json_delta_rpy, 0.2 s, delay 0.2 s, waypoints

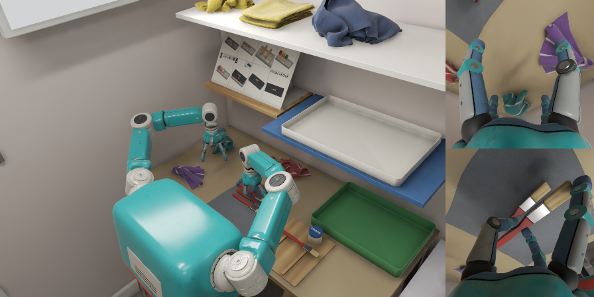R 468 99 56, 0 -1 -100, -100 -1 0, 12, tips 0 -13 123, 91 0 113, 0 13 123, -88 0 115. L 487 354 141, 0 0 -100, -100 -1 0, 126, tips 0 73 123, 73 0 123, 0 -73 123, -73 0 123. Base. Camera -340 -722 1153, 51 62 -59, 73 -68 -8

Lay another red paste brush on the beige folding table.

{"right": {"position": {"x": 1.4, "y": 7.4, "z": -31.5}, "rotation": {"roll": 0.3, "pitch": -0.3, "yaw": -0.3}, "grip": 0.00, "thumb": {"thumb_x": 0.0, "thumb_y": 14.7, "thumb_z": -8.9}, "index": {"index_x": -6.1, "index_y": 0.0, "index_z": 4.2}, "middle": {"middle_x": 0.0, "middle_y": -21.3, "middle_z": -13.8}, "ring": {"ring_x": 4.6, "ring_y": 0.0, "ring_z": 3.0}}, "left": {"position": {"x": 0.6, "y": -0.3, "z": 0.5}, "rotation": {"roll": 0.1, "pitch": -0.8, "yaw": -0.3}}, "base": {"forward": -0.4, "left": 0.0, "turn_left": 0.0}}
